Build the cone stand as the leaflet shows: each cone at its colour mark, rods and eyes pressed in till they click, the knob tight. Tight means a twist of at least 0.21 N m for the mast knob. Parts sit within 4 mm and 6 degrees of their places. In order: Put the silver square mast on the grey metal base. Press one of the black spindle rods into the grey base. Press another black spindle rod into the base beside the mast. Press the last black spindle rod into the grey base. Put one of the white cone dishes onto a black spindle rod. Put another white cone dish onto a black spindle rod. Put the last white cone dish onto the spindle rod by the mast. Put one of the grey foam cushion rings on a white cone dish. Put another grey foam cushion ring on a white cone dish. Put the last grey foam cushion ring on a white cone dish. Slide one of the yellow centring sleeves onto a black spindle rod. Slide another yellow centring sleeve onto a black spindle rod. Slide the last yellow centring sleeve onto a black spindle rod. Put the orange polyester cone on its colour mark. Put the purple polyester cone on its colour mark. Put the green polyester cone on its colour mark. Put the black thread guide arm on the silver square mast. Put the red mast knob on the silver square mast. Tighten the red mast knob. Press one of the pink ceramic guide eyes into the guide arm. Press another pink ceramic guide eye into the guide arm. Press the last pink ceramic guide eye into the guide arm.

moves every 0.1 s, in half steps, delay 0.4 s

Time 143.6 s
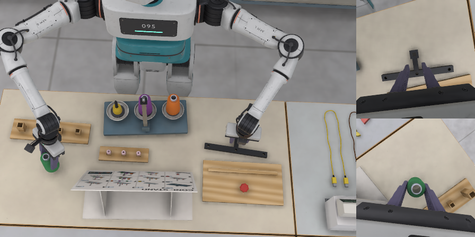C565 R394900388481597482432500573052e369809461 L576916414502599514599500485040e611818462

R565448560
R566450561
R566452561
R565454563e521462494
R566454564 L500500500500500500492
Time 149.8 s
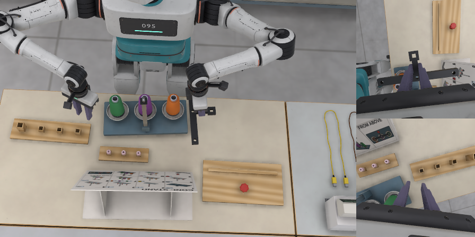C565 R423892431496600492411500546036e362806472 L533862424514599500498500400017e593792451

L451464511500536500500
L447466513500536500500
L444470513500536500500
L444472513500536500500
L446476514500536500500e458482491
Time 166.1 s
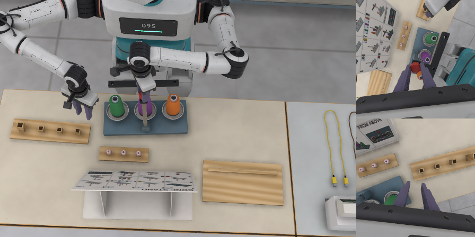C565 R423892431496600492411500546036e362806472 L482846430501600500457501590030e555795434

L500500500500474500500
L500498500500432500500e504480508
L500498500500404500500
L500500500500396500500
L500500500502396501500e504474511
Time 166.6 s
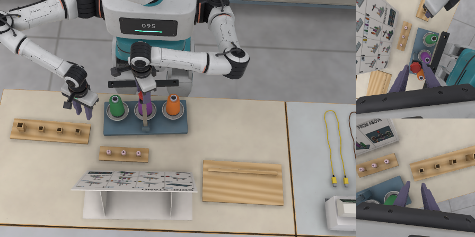C565 R423892431496600492411500546036e362806472 L483846430500600500450500587042e556795434

L500500500502396501500
L500500500500396500500
L500500500500396500500
L500500500500396500500e501470517
L499498502500396500500
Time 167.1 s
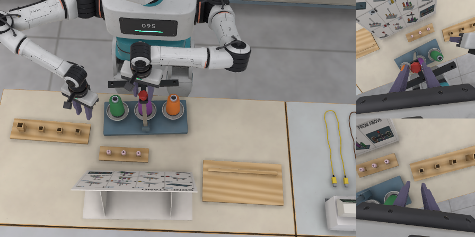C565 R423892431496600492411500546036e362805472 L483846430500600500400500508042e557788437

L499498502500396500500
L500500500499396502500
L501500498499396502500e499468520
L500500500502396501500
L499500502502396501500
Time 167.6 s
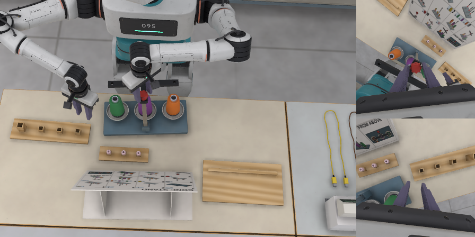C565 R423892431496600492411500546036e362806472 L482846430500600500440500420042e556781441

L500500500500396500500e492468525
L501500498500396500500
L500498500500396500500
L500500500500396500500
L500500500500396500500e484466531
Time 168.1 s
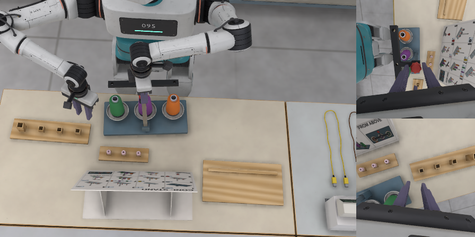C565 R423892431496600492411500546036e362806472 L482846430500600500527500404042e556774445

L500500500500396500500
L500500500498396499500
L500500500500420500500
L500500500500462500500
L500500500
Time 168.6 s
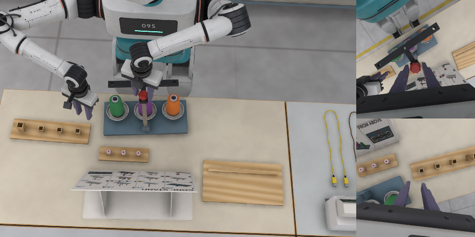C565 R423892431496600492411500546036e362806472 L482846430500600500598500482042e552764455

hold
L500500500500502500484
hold
hold
hold
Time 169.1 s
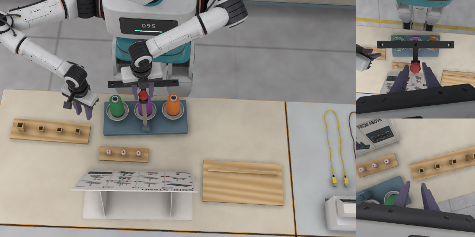C565 R423892431496600492411500546036e362806472 L482846430500600500598500519042e550761458

hold
hold
L500500500500524500493
L500500500500568500504
L500500500500596500500e516524475
L500500500500602500500
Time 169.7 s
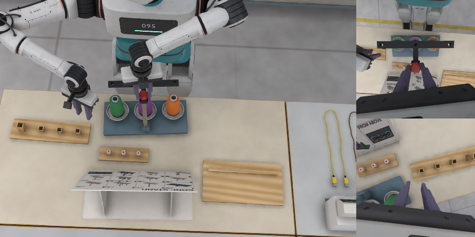C565 R423892431496600492411500546036e362806472 L483846430500600500598500518031e550761458

L499500502502604501500
L499500502502604501500
L499500502502604501500e514530475
L499500502502604501500
L499500502502604501500
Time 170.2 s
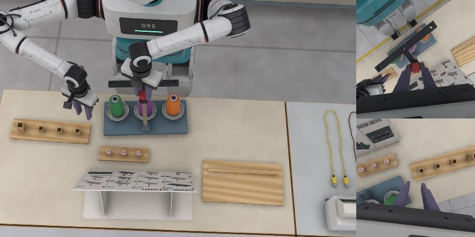C565 R423892431496600492411500546036e362806472 L483846430501600500579499438031e554768451

L500500500503604500500
L500500500503604500500e504530480
L499500502503604500500
L500500503503604500500
L502500501501604498500e503526484
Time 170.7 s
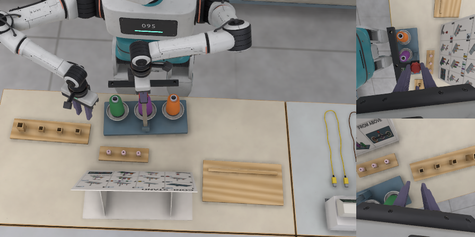C565 R423892431496600492411500546036e362806472 L483846430500600499490499401031e556777444

L500500500500606500500
L500500500500606500500
L500500500500604500500
L499500502500604500500e496522489
L499500502500604500500
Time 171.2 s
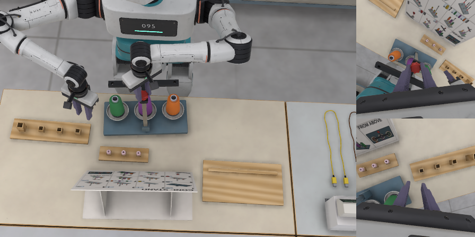C565 R423892431496600492411500546036e362806472 L483846430500600500415500447031e557783440

L497500500502604501500
L499500502502604501500e498522490
L499500502502606501500
L499500502502582501500
L500500500502536501500
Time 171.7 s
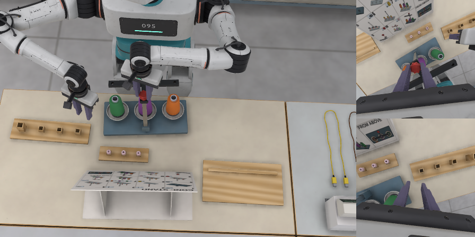C565 R423892431496600492411500546036e362806472 L483846430501600500415501553031e556792435

L500500500502508501500
hold
hold
L499500502502500501514
L499500502502500501511
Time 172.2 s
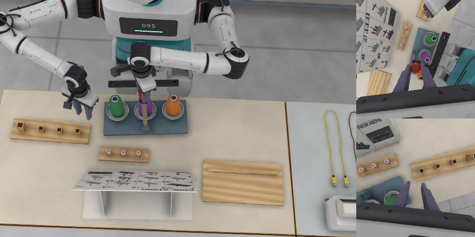C565 R423892431496600492411500546036e362806472 L483846430500600500457500590031e556796434

hold
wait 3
L500502500500476500500
L500500500500432500500
L500500500500404500500e504474511
L501500498500396500500
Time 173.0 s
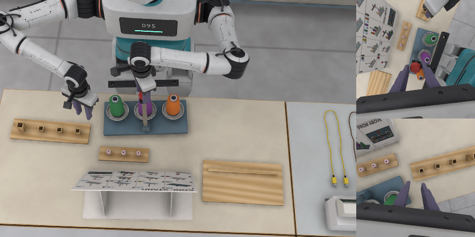C565 R423892431496600492411500546036e362806472 L482846430500600500457500590042e556796434

L500498500500396500500
L500498500500396500500
L500500500500396500500e502472513
L500500500500396500500
L500500500500396500500
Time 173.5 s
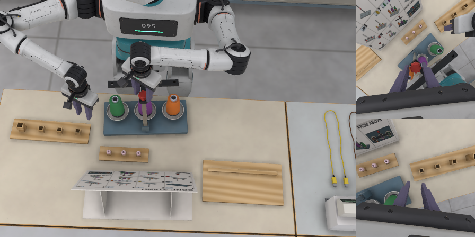C565 R423892431496600492411500546036e362806472 L482847430500600500407500537042e556790436

L500500500502396501500e503474515
L500500500500396503500
L500500500499396502500
L502500501500396500500
L500500500500396500500e495468522
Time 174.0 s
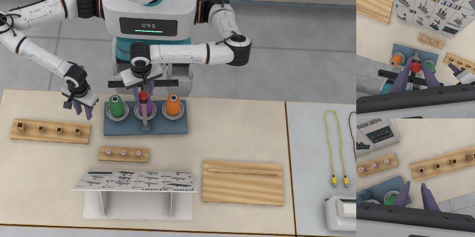C565 R423892431496600492411500546036e362805472 L482847430501600500414501450042e556784439

L500500500500396500500
L500498500500396500500
L500498500500396500500e492468525
L500500500500396500500
L500500500500396500500
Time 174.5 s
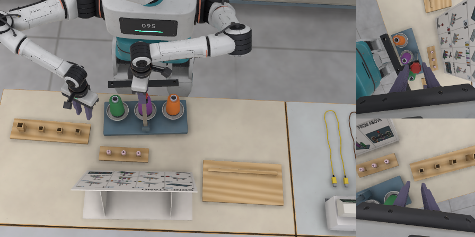C565 R423892431496600492411500546036e362806472 L483847430500600500507500400042e556775445

L500500500500396500500e487468531
L500500500500396500500
L499500502499396502500
L500500500499420502500
L500500500500462500500
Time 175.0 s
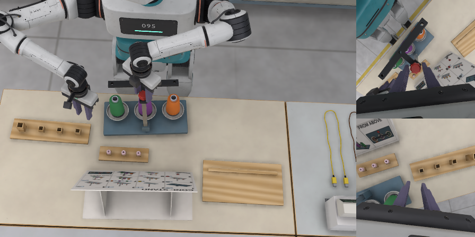C565 R423892431496600492411500546036e362806472 L483847430500600500588500453042e553766452

hold
hold
L500500500500502500485
hold
hold
